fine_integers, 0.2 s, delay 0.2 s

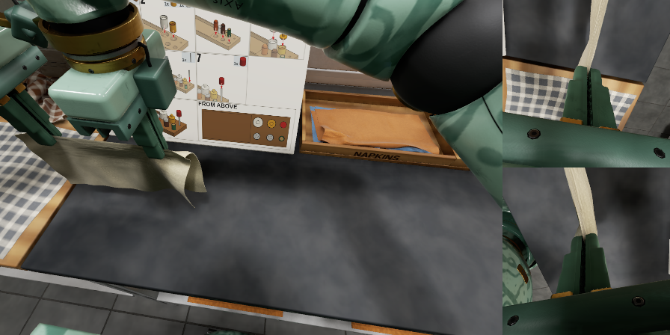R 383 163 162, -1 1 -100, 100 0 -1, 2. L 383 319 162, 0 0 -100, -100 0 0, 2. Base. Head 8 54. Camera 210 12 386, 58 8 -81, 15 -99 0
38312,16269,16202,-22160,-22099,33,172,38292,31893,16199,22181,-22224,71,173,0,0,0,1478,9487

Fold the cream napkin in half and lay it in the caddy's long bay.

38436,9840,17229,-22212,-22120,42,0,38551,25430,17212,22256,-22307,166,0,-2,16,-2,1476,9487
